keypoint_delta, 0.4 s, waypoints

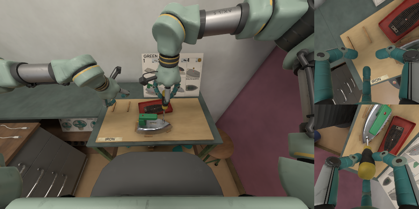R 36 305 311, 0 100 0, 1 0 100, 25, tips 0 -19 145, 19 10 145, -19 10 146. L -198 365 381, 2 88 48, 100 -3 1, 40, tips 0 28 132, 24 -14 133, -24 -14 133. Base. Camera 561, 0 75 67, 100 0 0

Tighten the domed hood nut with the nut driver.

R496500500475500526524500469t501517491i464486474m535487477 L500500500495500500504500500t500500501i500500500m500500500 B500500500
